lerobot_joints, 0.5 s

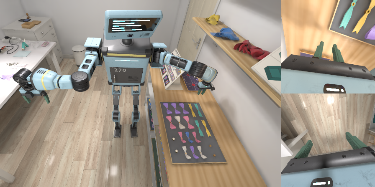R joints 108 -2 85 98 91 95 84, 376 -580 226, 0 0 -100, 0 100 0, 110. L joints 123 36 112 99 -98 -59 54, 139 692 102, -1 0 -100, 9 -100 0, 30. Torso joints 459. Base. Camera 1056 5 969, -72 10 -69, 6 100 8
{"right_j1.pos": 107.9, "right_j2.pos": -1.7, "right_j3.pos": 85.2, "right_j4.pos": 97.9, "right_j5.pos": 91.3, "right_j6.pos": 94.8, "right_j7.pos": 83.9, "right_grip.pos": 100, "left_j1.pos": 123.2, "left_j2.pos": 36.4, "left_j3.pos": 112.1, "left_j4.pos": 98.8, "left_j5.pos": -97.5, "left_j6.pos": -58.6, "left_j7.pos": 54.3, "left_grip.pos": 27, "t1.pos": 459.5, "forward.pos": 0.0, "left.pos": 0.0, "turn_left.pos": 0.0}

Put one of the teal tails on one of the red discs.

{"right_j1.pos": 107.9, "right_j2.pos": -1.7, "right_j3.pos": 85.2, "right_j4.pos": 97.9, "right_j5.pos": 91.3, "right_j6.pos": 94.8, "right_j7.pos": 83.9, "right_grip.pos": 100, "left_j1.pos": 120.8, "left_j2.pos": 23.8, "left_j3.pos": 118.0, "left_j4.pos": 96.1, "left_j5.pos": -98.6, "left_j6.pos": -56.9, "left_j7.pos": 65.8, "left_grip.pos": 27, "t1.pos": 460.0, "forward.pos": 0.2, "left.pos": 0.0, "turn_left.pos": 0.0}
